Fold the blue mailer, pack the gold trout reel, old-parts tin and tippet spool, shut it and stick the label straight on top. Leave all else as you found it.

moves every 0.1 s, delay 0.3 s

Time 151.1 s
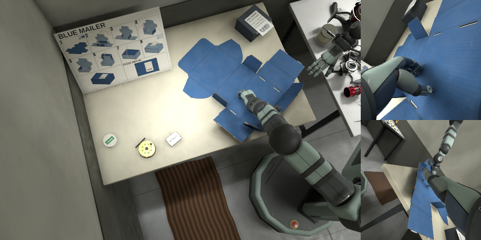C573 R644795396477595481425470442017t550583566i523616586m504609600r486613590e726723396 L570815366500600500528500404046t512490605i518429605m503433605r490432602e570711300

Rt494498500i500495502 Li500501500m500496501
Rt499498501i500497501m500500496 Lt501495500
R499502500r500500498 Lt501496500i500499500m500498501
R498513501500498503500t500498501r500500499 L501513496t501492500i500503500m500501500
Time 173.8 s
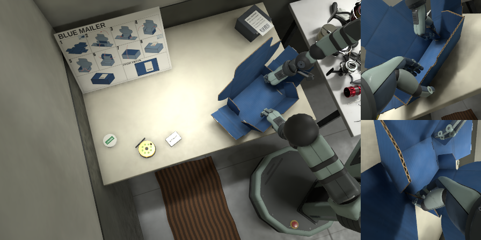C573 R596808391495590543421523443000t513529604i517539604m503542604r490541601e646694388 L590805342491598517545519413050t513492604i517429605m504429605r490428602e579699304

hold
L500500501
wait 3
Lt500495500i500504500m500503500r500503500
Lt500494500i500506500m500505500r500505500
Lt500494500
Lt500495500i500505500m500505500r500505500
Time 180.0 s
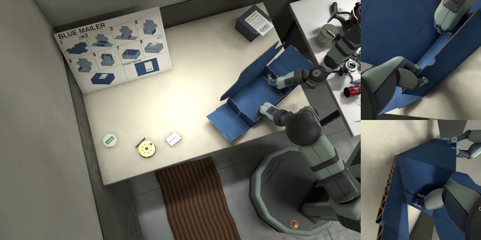C573 R597809392458569560420504440000t512529604i517538604m504541604r490541601e651710397 L585803349496600505566507425000t512467604i518458605m501457603r490457603e579698304

Li500499500m500499500r500499500
Lt500499500i500499500m500498500r500499500
Lt500502500i500497500m500497500r500497500
Lt500505500i500491500m500493501r501492499
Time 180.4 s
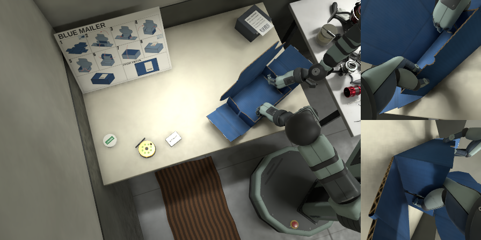C573 R596809392461572557420504440000t512529604i517538604m504541604r490541601e651708397 L584804349496600505566506425001t512470604i518457605m502456604r489456603e579699304

L500496499t501502500i500496500m500498501r500495499
L500477500t501504500i500495500m501496501r500494499
L498459500500501500500t501506499i500494500m501494500r500495500
L493462500499507500500t501510499i500490500m501490500r500491500
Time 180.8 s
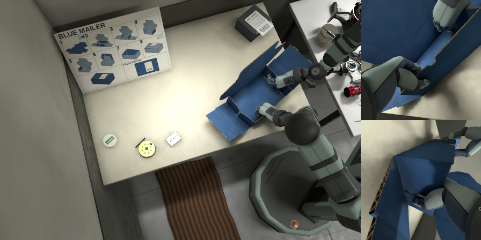C573 R596809392461572557420504440000t512529604i517538604m504541604r490540601e651707396 L584804349496600505566507426010t512474604i518452605m502451604r490451603e579699305

R501503500 L489474501499514500500t500511499i500489500m500488500r500490500
L485481501499518499500t500510500i500488500m500488500r500489500
L483484501499520499500t500509501i500489500m500489501r500488500
L483485501499520499500t500509501i500489500m501489501r500488500
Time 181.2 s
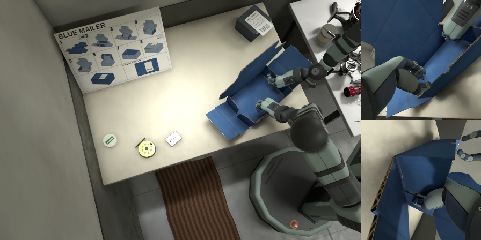C573 R596809392461572557420504440000t512529604i517538604m504541604r490540601e651707396 L582791350496600504561506421026t513482604i518443605m503443605r490443602e579688298

L483486500499520500500t500510500i500489500m501489500r500489500
L482486499499520500500t500507500i500492500r500492500e482502469
L482487498500519500500
L479488495501519499500t500501500
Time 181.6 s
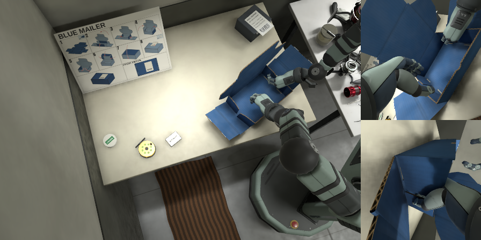C573 R596809392461572557420505440000t512529605i517538604m504540604r490540601e651707396 L575784350498600504536504407052t513493605i518429605m503429606r490428602e569684283

L477489494502520500500
L476490492503520500500
L476491491503519500500
L476493489503519500500
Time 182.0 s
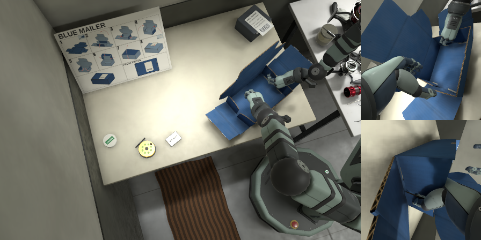C573 R596809392461572557420504440000t512529605i517538604m504540604r490540601e651707396 L566778349500600505508505400063t513499604i518423605m504423605r490422602e563684271

L476495487503519500500
Rt504526489m500498499 L472497482503519499500
L468499475503519498500
L466502469504518497500
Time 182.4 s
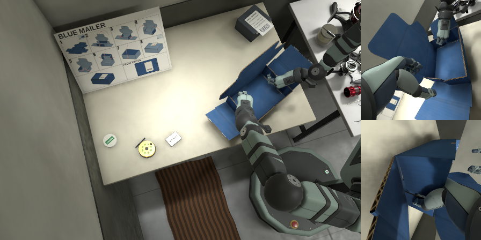C573 R596809392461572557420505440000t512529605i517538604m504540604r490540601e651707396 L556775346502600509479509403063t513499604i518423605m504423605r490422602e559687262

L466504466504518497500
L466507466504518497500
L467512468505517497500
L468522471506514496500
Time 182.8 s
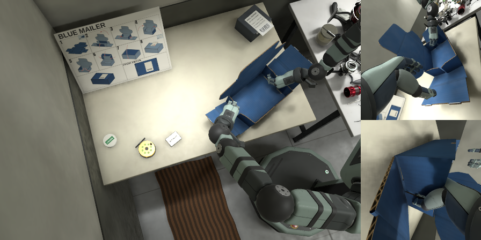C573 R596809392461572557420505440000t512529605i517538604m503541604r490540601e651707396 L542775335508599514454516413063t513499604i518423605m504423605r490422602e555693255

L471531476506511495500
L480541484506508494500
L492544494506506494500
L507533505505504495500
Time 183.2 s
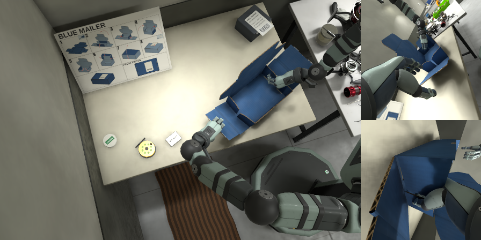C573 R596809392461572557420505440000t513529605i517538604m503541604r490540601e651707396 L527782322517597519436525428063t513499604i518423605m504423605r490422602e550707253

L518517515504502496500
L524499522503501497500
L528488524502501498500
L528479523
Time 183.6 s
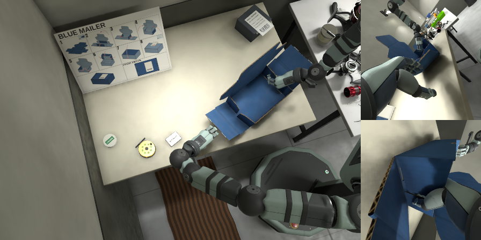C573 R596809392461572557420505440000t513529605i517538604m503540604r490540601e651707396 L526797321527593525433537436063t513499604i518423605m504423605r490422602e550733258

L527476522
L527479523500499500500
L529483525
L531488527
